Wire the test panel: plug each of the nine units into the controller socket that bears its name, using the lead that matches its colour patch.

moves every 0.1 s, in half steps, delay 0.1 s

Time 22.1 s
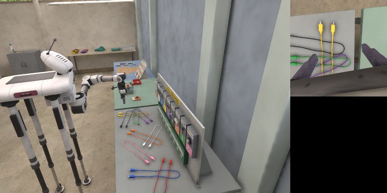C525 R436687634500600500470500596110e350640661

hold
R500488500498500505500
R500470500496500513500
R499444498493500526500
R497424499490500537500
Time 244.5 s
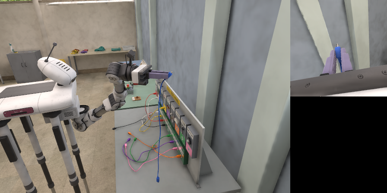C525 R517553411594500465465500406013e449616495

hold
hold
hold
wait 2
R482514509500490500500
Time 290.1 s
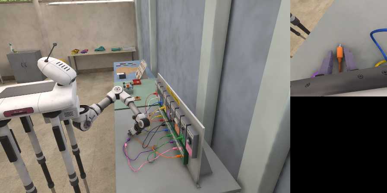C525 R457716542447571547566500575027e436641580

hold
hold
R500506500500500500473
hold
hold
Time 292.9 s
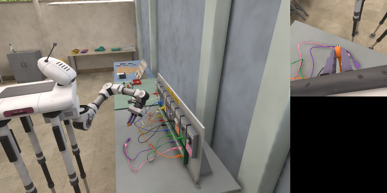C525 R462672509454571447424500565013e415637593

R529458456498432501500e458494515
R529458456500432500500e461490511
R531460457500432500500e466488509
R533466460499434498500e471484504
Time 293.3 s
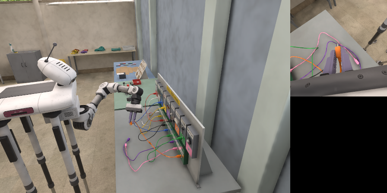C525 R467663499484571432403500523013e407636595

R540472464499434498500e478482500
R543476466500434500500e488478495
R547480469498432501500e495468487
R550484470497432499500e498456479
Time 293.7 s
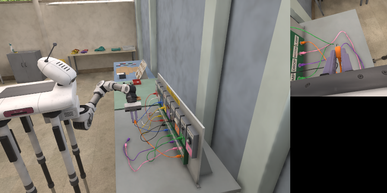C525 R475657492517571432403500476013e403632595

R553488472499432498500e503442467
R557492475500432500500e510432454
R560496476500432500500e522430443
R560500477500432500500e550454445
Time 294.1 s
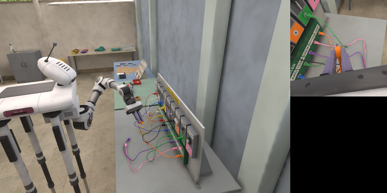C525 R486655486546571447424500435013e404621589

R562504481500432500500e579482448
R567508485500432500500e597498443
R570518488500432500500e600502432
R575526492499434498500e602512427
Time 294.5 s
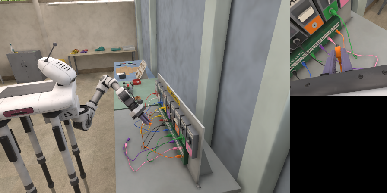C525 R499655482565571473462500408013e418616578

R580534499502440499500e604536432
R583538504500448500500e605562438
R582542509501462502500e592578452
R576540512503472501500e574580464
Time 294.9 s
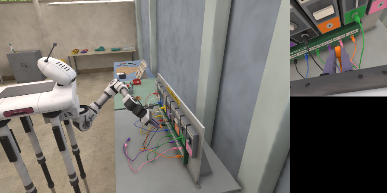C525 R515661481571570501502499400013e439622565

R565534511503482501500e556572473
R549526508500490500500e540560481
R528516506500496500500e520536494
Re507512496
